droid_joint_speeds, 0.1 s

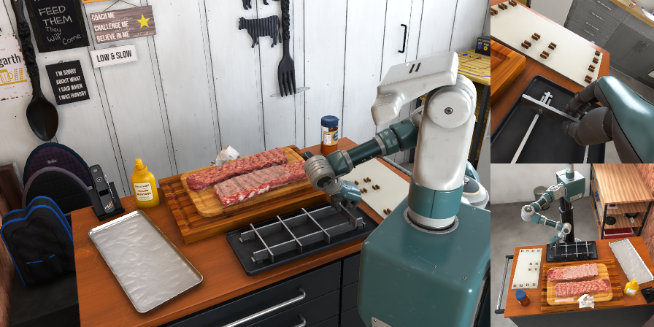R joints 101 66 -119 117 -112 107 -7, 419 -375 60, 17 -12 -98, -48 -88 2, 0, tips 15 39 124, 24 54 126, 6 54 126, -10 43 56, -22 42 51. Torso joints 773. Base. Camera -113 578 826, 61 -63 -48, -74 -67 -8

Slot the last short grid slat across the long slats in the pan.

[-0.08, -0.02, -0.03, -0.03, -0.05, -0.08, 0.04, 1.00, 0.000, 0.000, 0.000, 0.000, 0.000, 0.000, 0.000, 0.000, 0.000, 0.000, 0.000, 0.000, 0.000, 0.000, 0.000, 0.000, 0.000, 0.000, 0.00]
